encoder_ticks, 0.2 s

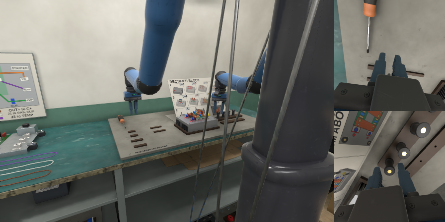R joints -2 24 73 0 -97 32, 583 -201 79, 1 0 -100, -50 -87 0, 34. L joints 15 28 72 0 -100 0, 582 350 106, 0 0 -100, 26 -96 0, 18. Torso joints 832. Base. Camera -381 306 386, 95 -16 -28, -17 -99 -1
2028,2322,2878,2046,948,2407,34,2218,2362,2870,2046,911,2051,18,832,0,0,2048

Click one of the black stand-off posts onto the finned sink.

2027,2322,2862,2046,965,2407,34,2218,2362,2869,2046,911,2051,18,832,0,0,2048
